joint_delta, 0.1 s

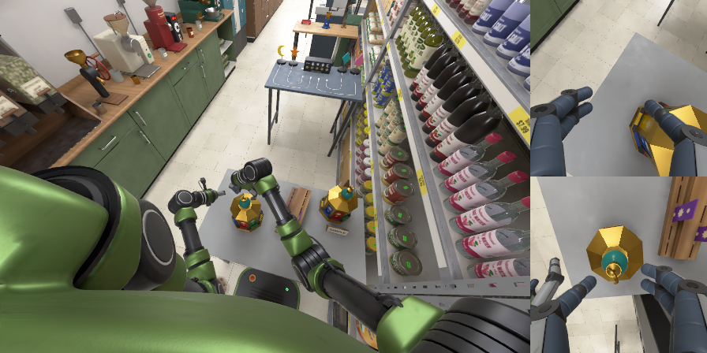R joints -46 20 93 26 -82 139, 430 210 291, 2 0 -100, 0 -100 0, 60, tips 0 -39 146, 12 38 147, -12 37 147. L joints 41 -18 116 48 -82 65, 419 385 210, 47 22 -85, 46 -89 2, 69, tips 0 44 145, 12 -43 147, -12 -43 146. Torso joints 813. Base. Camera 100 22 1006, 52 15 -84, 27 -96 0

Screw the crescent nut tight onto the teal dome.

R552435612505462415499t500500499i500500500m500500500 L499499501499501501501i500499500m500500500 B500500500
